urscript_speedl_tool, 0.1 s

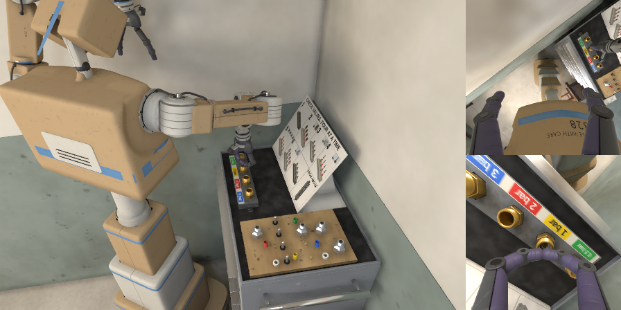R -3 885 1026, 0 100 0, -71 0 70, 0, tips 0 -8 130, 0 5 131. L -365 406 1099, 0 100 0, 91 0 -42, 126, tips 0 75 146, 0 -74 147. Base. Camera 941, -4 63 78, 100 6 0

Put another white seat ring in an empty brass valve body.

speedl(in_tool([0.000, 0.000, 0.000, 0.00, 0.00, 0.00]), a=5) # right
rq_move(255) # right
set_thumb([0.000, 0.000, 0.000]) # right
set_index([0.000, 0.000, 0.000]) # right
speedl(in_tool([0.000, 0.000, 0.000, 0.00, 0.00, 0.00]), a=5) # left
rq_move(0) # left
set_thumb([0.000, 0.000, 0.000]) # left
set_index([0.000, 0.000, 0.000]) # left
set_base([0.000, 0.000, 0.00])
